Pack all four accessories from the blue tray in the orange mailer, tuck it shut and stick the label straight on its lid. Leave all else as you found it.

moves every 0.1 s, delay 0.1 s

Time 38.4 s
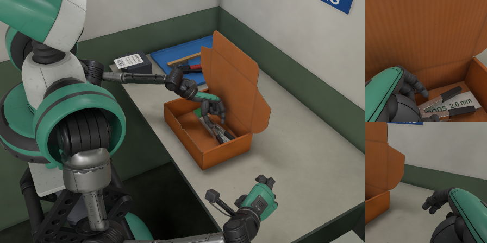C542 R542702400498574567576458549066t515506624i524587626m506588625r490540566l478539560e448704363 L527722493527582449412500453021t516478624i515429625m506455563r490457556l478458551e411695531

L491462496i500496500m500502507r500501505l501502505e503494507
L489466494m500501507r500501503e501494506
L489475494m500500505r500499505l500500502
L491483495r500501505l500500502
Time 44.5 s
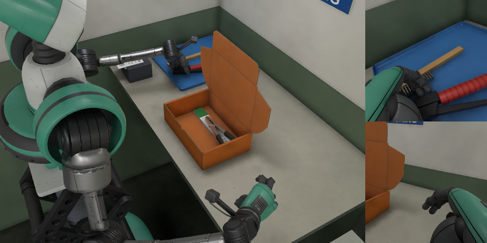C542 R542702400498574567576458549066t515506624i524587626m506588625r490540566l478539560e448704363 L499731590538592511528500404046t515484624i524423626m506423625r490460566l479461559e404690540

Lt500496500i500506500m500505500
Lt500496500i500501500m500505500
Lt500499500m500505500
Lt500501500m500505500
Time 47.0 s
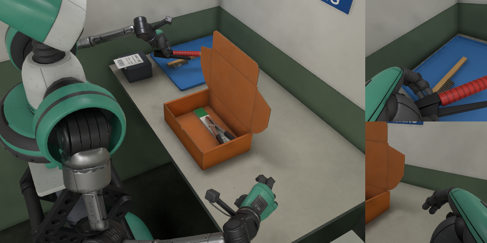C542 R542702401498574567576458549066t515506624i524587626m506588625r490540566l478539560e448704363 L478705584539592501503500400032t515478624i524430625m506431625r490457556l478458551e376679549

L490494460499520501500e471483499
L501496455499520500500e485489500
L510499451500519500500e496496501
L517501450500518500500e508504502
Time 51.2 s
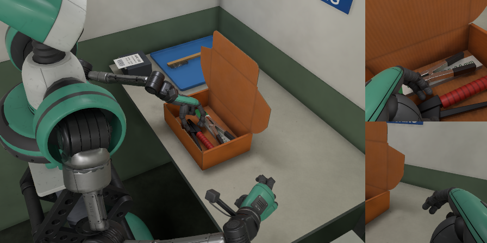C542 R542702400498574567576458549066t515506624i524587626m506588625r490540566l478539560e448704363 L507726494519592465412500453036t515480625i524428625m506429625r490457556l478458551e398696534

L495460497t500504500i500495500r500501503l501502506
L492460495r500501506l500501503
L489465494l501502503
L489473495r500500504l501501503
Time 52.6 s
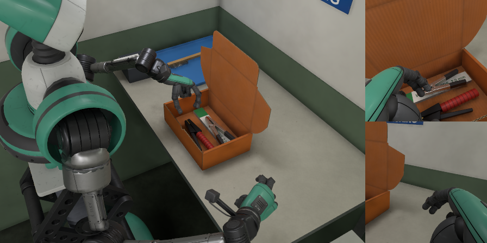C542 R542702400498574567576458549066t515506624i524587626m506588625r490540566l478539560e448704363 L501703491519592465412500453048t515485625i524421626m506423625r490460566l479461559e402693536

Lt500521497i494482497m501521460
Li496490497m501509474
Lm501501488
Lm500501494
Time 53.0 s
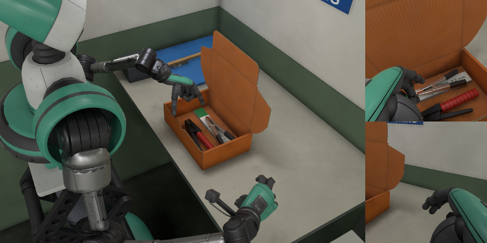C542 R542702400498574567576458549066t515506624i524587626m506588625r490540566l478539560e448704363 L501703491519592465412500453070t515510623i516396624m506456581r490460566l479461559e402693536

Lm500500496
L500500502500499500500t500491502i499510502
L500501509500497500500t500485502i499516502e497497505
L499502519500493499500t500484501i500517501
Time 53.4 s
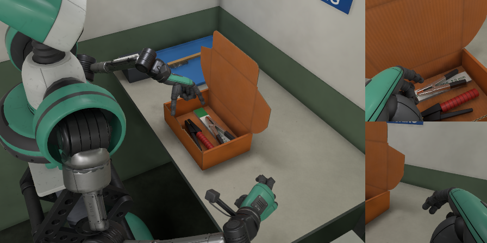C542 R542702400498574567576458549066t515506624i524587626m506588625r490540566l478539560e448704363 L501703491519592465412500453069t515511623i515397624m506456575r490460566l479461559e402693536

L499504532500488498500t500488500i500512500
L499506542499484498500t500490500i500511500
L498507549499481498500t500488500i500512500
L498507552499480497500t500487500i500512500
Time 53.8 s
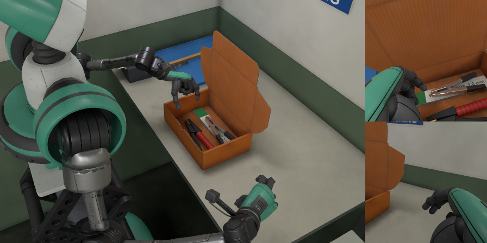C542 R542702400498574567576458549066t515506624i524587626m506588625r490540566l478539560e448704363 L501705502525591468420501440042t515493624i515416625m506456575r490460566l479461559e397692539

L499507553500480497500t500490500i500511500
L499508553500480497500t500491500i500505500e485496504
L500507553500480497500t500501500e489496503
L499508553500479497500t501490498i502513497m500500498r500500499l500500499e492498501
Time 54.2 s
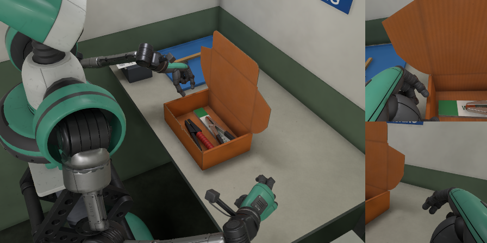C542 R542702400498574567576458549066t515506624i524587626m506588625r490540566l478539560e448704363 L501708524537590475439503421022t515480625i515429626m506456575r490460566l479461559e390691540

L499507553499479497500t500498500i500502500m500500499r500499500l500499500
L499507552499480497500t500493499i500505499
L500507552500480497500t500501500i499494501m500500501r500500501l500500501
L500507552500480497500t500501500
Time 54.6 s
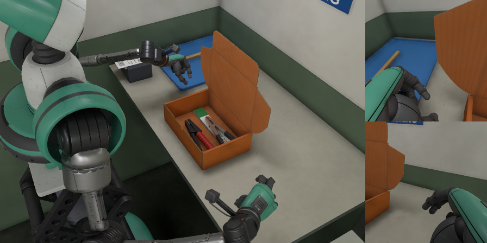C542 R542702400498574567576458549066t515506624i524587626m506588625r490540566l478539560e448704363 L501710543545588484461504408014t515475624i516435625m506457573r490460566l478461559e387690540

L500507553500479497500e508501499
L500507553500479497500
L500507552500479497500
L500507552499480497500
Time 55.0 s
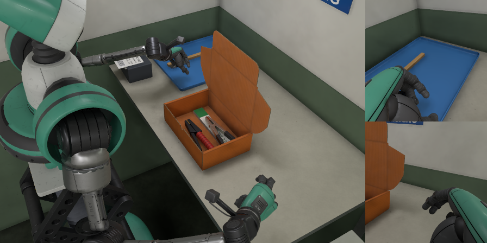C542 R542702400498574567576458549066t515506624i524587626m506588625r490540566l478539560e448704363 L501714567551586499491504400017t515475624i515431625m506456574r490460566l478461560e390691540

L500507552499480497500
L500506552500480497500e523498501
L500507552500479497500e525496502
L500506553500480497500
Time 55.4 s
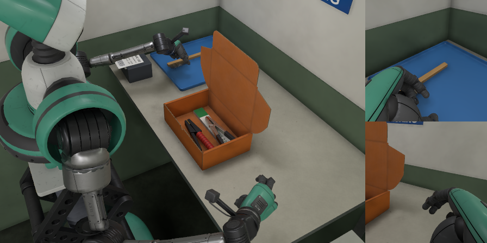C542 R542702400498574567576458549066t515506624i524587626m506588625r490540566l478539560e448704363 L501717588553584512519502402017t515475624i515431625m506456574r490460566l478461560e397691539

L500506550500480497500
L500505545500482498500
L501504533500487498500
L501502522500492499500
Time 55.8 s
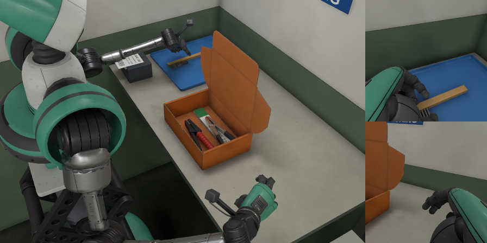C542 R542702400498574567576458549066t515506624i524587626m506588625r490540566l478539560e448704363 L501720608551582525544500410017t515475624i515431625m506456574r490460566l478461560e409689539

L500501510500496500500
hold
hold
hold
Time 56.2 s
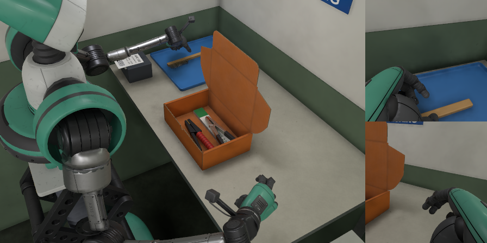C542 R542702400498574567576458549066t515506624i524587626m506588625r490540566l478539560e448704363 L501721614549582529551500414017t515475624i515431625m506456574r490460566l478461560e413687540

hold
L500505500
L499511501
L498519501
L498524501
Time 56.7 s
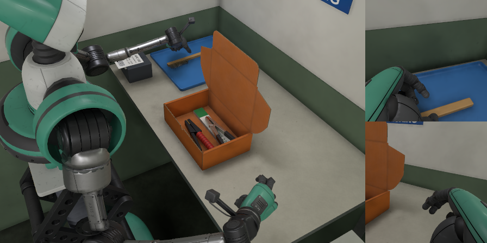C542 R542702400498574567576458549066t515506624i524587626m506588625r490540566l478539560e448704363 L501722614549582529551500414017t515475624i515431625m506456574r490460566l478461560e413687539

L499524500
L499521501
L499514501
L500509500
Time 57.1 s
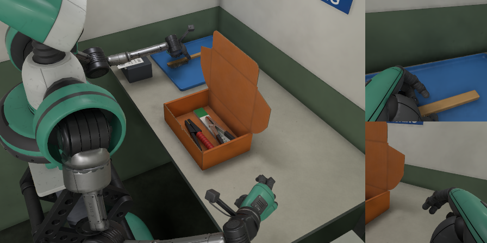C542 R542702400498574567576458549066t515506624i524587626m506588625r490540566l478539560e448704363 L500731615549582529551500414017t515475624i515431625m506456574r490460566l478461560e414688538

hold
hold
hold
hold
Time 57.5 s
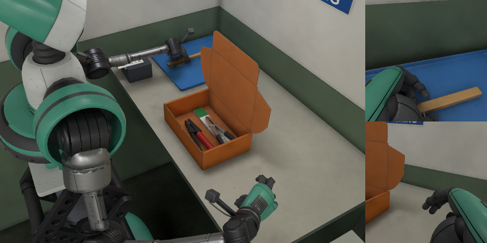C542 R542702400498574567576458549066t515506624i524587626m506588625r490540566l478539560e448704363 L500734615549582529551500414017t515475624i515431625m506456574r490460566l478461560e415688537

hold
Lt500496500i500504500
hold
Lt500496500i500504500
Lt500497500i500504500
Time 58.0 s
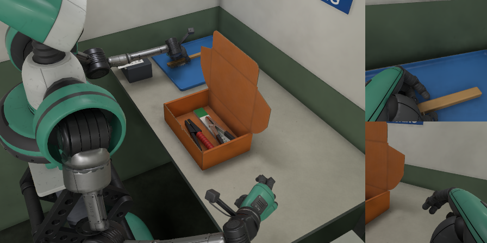C542 R542702400498574567576458549066t515506624i524587626m506588625r490540566l478539560e448704363 L500734615549582529551500414012t515472624i515434625m506457574r490460566l478461560e415688537

Lt500497500i500504500
Lt500497500i500504500
Lt500497500i500504500
Lt499497500i500505500
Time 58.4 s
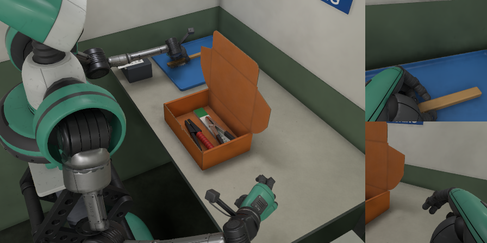C542 R542702400498574567576458549066t515506624i524587626m506588625r490540566l478539560e448704363 L500734615549582529551500414007t515469624i516438625m506457574r490460566l478461560e415688537

Lt500497499i500504499
Lt501489497i502511496m500500498r500500497l501500498
Lt502481494i503518493m500500497
Lt502480493i503519492m500500497r500500497l501499497
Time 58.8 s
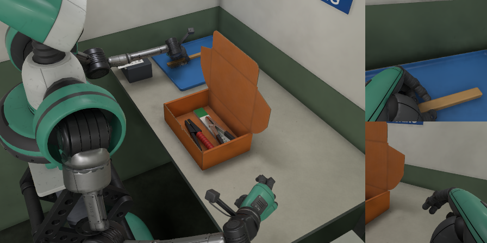C542 R542702400498574567576458549066t515506624i524587626m506588625r490540566l478539560e448704363 L500734615549582529551500414005t515468624i516440625m506456573r490460565l479461559e415688537

L500500500t502479492i503519492m500500497r500500497l501500497
Lm500500497r500500497
Lt502480493m500500497r500500497l500500498
Li504520492m500500497r500500497l500500498
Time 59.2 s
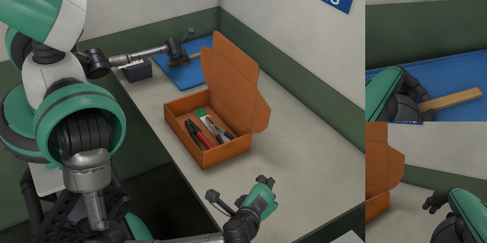C542 R542702400498574567576458549066t515506624i524587626m506588625r490540566l478539560e448704363 L500734615549582529551500414004t515467624i516440625m506456569r490460561l479461556e415688537

hold
L500499500m500500497r500499497l500499498
L500494500
L499487500m500500497l500499498e495497505
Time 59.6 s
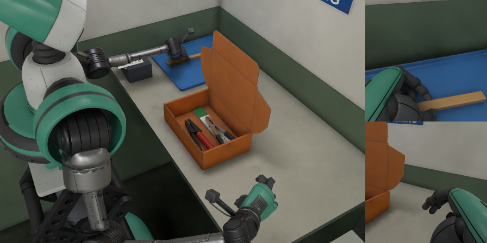C542 R542702400498574567576458549066t515506624i524587626m506588625r490540566l478539560e448704363 L500734615549582529551500414004t515467624i518440625m506456566r491459558l479460553e415688537

L499475499500501500500t503480493r499499499
L498466496500502500500
L494462489500504500500t505480493m500499498r499499499l500499499
L490463481500507500500
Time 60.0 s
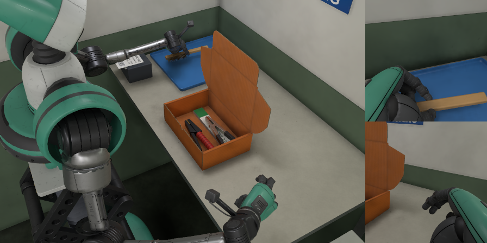C542 R542702400498574567576458549066t515506624i524587626m506588625r490540566l478539560e448704363 L500724614550582528549500413004t514467624i518440625m506456564r490458557l478459552e412687539

L484468469500512500500
L479474460500515500500r500499499e452505504
L475481452500518500500e446502503
L475484449500520500500e445498502
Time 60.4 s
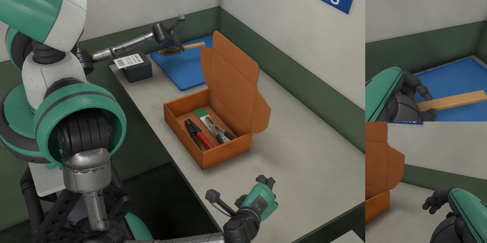C542 R542702400498574567576458549066t515506624i524587626m506588625r490540566l478539560e448704363 L493711601554582520535500406004t515467624i518440625m506455562r490458556l478458551e398690541

L475487447499521500500e447495501
L477488447499521500500e451491500
L482489446499521500500e458489499
L488490446500521501500t505479493e466487499
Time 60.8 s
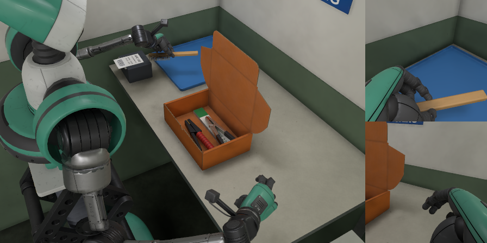C542 R542702400498574567576458549066t515506624i524587626m506588625r490540566l478539560e448704363 L484706580558582505508500400004t515467624i518440625m506455562r490457556l478458551e377688541

L495493446499521501500e475489500
L502494447499521500500e485492501
L510497448499522500500e495496502
L517499449500522500500e506500503
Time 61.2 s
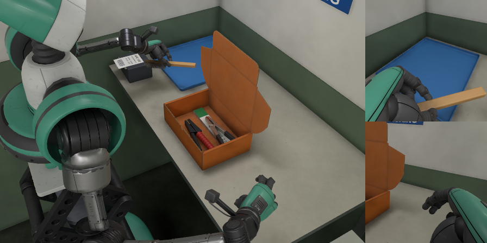C542 R542702400498574567576458549066t515506624i524587626m506588625r490540566l478539560e448704363 L482703558556582489480500402004t517467624i518440625m506455562r490457556l478458551e367684541

L525501451500521500500e517505503
L530503452499520500500e525509501
L534504453499520500500e532512499
L536505453500520500500e535513497
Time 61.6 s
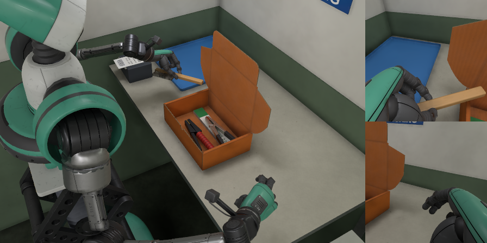C542 R542702400498574567576458549066t515506624i524587626m506588625r490540566l478539560e448704363 L491703540551582475456500410004t517467624i518440625m506455562r490457556l478458551e372686542

L537506454500520500500
L537505454500519500500
L538505454499519500500
L538505454499519499500
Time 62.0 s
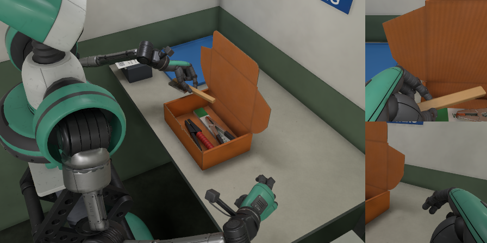C542 R542702400498574567576458549066t515506624i524587626m506588625r490540566l478539560e448704363 L505706521542582462433500425004t517467624i518440625m506455562r490457556l478458551e387691540

L537505455500519499500
L534505458500518500500t505479492
L526503467500514500500
L518502478500509500500
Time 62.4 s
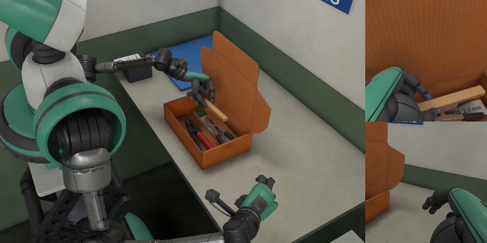C542 R542702400498574567576458549066t515506624i524587626m506588625r490540566l478539560e448704363 L519708503531582452416500445004t517467624i518440625m506455562r490457556l478458551e404693536

L509501490
hold
Lt501480492
L500500500
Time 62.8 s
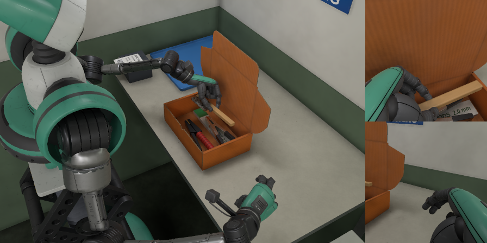C542 R542702400498574567576458549066t515506624i524587626m506588625r490540566l478539560e448704363 L524708497527582450412500452004t520467624i518440625m506455562r490457556l478458551e410693534

hold
L500502500
L500506501
L500513501
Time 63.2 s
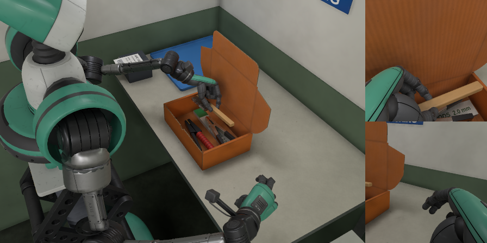C542 R542702400498574567576458549066t515506624i524587626m506588625r490540566l478539560e448704363 L524709497527582450412500452004t520467624i518440625m506455562r490457556l478458551e410693533

L500521501
L500527501e494503499
L500530501
L500527501
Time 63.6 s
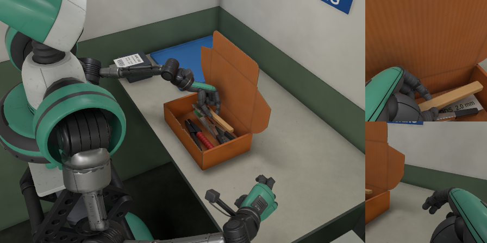C542 R542702400498574567576458549066t515506624i524587626m506588625r490540566l478539560e448704363 L524718497527582450412500452004t520467624i518440625m506455562r490457556l478458551e408695533

L500522500
L500515500
L500509500t500480493i501520492
hold
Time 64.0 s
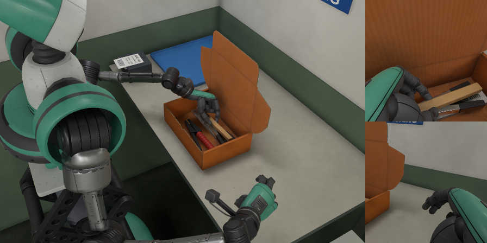C542 R542702400498574567576458549066t515506624i524587626m506588625r490540566l478539560e448704363 L524726497527582450412500452004t520467624i518440625m506455562r490457556l478458551e406696531

L500503500500500500500
hold
hold
L499501500t500484495i501515495
L499498500t500495499i500505499
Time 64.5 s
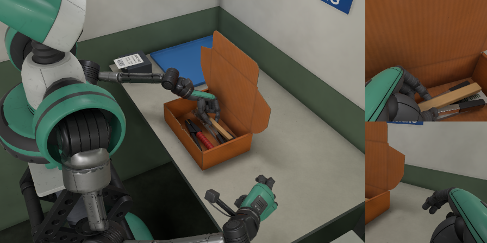C542 R542702400498574567576458549066t515506624i524587626m506588625r490540566l478539560e448704363 L524726497528582450412501452004t519467624i517440625m506455562r490457556l478458551e406696531

L500493500t500501500i500499500
L500486500t501501500
L499473500t501502500i501499500
L496464498t500502500i500498500
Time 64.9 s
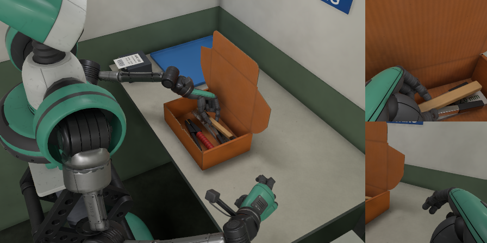C542 R542702400498574567576458549066t515506624i524587626m506588625r490540566l478539560e448704363 L524723497528582450412500452007t518469624i517438626m506455562r490457556l478458551e406696531

L492460496t500504500i500496500m500500501r500500501
L488462494t498503500i499496500m500501505r500503503l500501501
L488469494t497502500m500501506r500502506l501502505
L490479494t497501500i498498500m500500506r500501504l500501504
